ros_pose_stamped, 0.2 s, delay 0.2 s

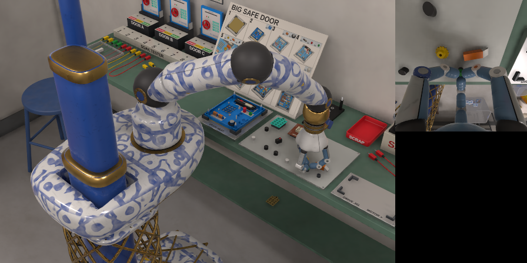R 354 -338 14, 0 0 -100, -49 -87 1, 6, tips 0 -12 132, 9 5 132, -9 5 132. Base. Camera -719 -900 1061, 57 54 -61, 68 -73 -2
pose: {position: {x: 0.3539, y: -0.3379, z: 0.0136}, orientation: {x: 0.967, y: -0.256, z: -0.001, w: 0.002}}
gripper: {position: 0.0064}
thumb: {thumb_x: 0.0000, thumb_y: -0.0123, thumb_z: 0.1318}
index: {index_x: 0.0093, index_y: 0.0048, index_z: 0.1323}
middle: {middle_x: -0.0095, middle_y: 0.0054, middle_z: 0.1323}
base: {forward: 0.0000, left: 0.0000, turn_left: 0.000}

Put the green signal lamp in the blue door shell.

pose: {position: {x: 0.3559, y: -0.3329, z: 0.0467}, orientation: {x: 0.967, y: -0.256, z: -0.001, w: 0.002}}
gripper: {position: 0.0000}
thumb: {thumb_x: 0.0000, thumb_y: -0.0071, thumb_z: 0.1288}
index: {index_x: 0.0032, index_y: 0.0020, index_z: 0.1273}
middle: {middle_x: -0.0025, middle_y: 0.0014, middle_z: 0.1273}
